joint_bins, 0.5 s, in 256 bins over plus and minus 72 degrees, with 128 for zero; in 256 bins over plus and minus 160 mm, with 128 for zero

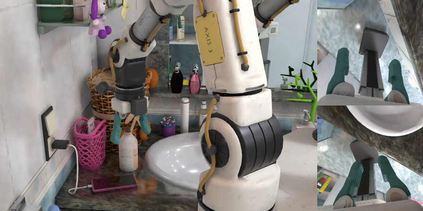R joints -2 2 -4 128 1 46 -4, 379 -192 327, 6 0 -100, 2 -100 0, 27. L joints -4 10 0 122 0 48 4, 397 156 311, 0 0 -100, 0 -100 0, 72. Torso joints 828. Camera -305 639 703, 73 -59 -35, -63 -78 0

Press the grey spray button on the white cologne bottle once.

121 160 133 107 129 101 133 2 128 128 128 128 128 128 128 255 128
